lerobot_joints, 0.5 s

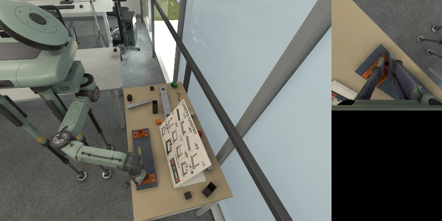R joints 102 91 -85 82 90 -95 -67, 511 -514 39, 0 0 -100, -74 67 0, 10. Torso joints 620. Base. Camera 587 -794 939, 12 64 -76, 99 -14 4
{"j1.pos": 102.2, "j2.pos": 91.2, "j3.pos": -84.5, "j4.pos": 82.4, "j5.pos": 90.5, "j6.pos": -95.3, "j7.pos": -67.4, "grip.pos": 8, "t1.pos": 620.0, "forward.pos": 0.0, "left.pos": 0.0, "turn_left.pos": 0.0}

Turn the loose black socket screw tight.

{"j1.pos": 102.9, "j2.pos": 91.5, "j3.pos": -85.1, "j4.pos": 84.1, "j5.pos": 90.7, "j6.pos": -94.8, "j7.pos": -23.9, "grip.pos": 0, "t1.pos": 620.8, "forward.pos": 0.1, "left.pos": 0.0, "turn_left.pos": 0.0}
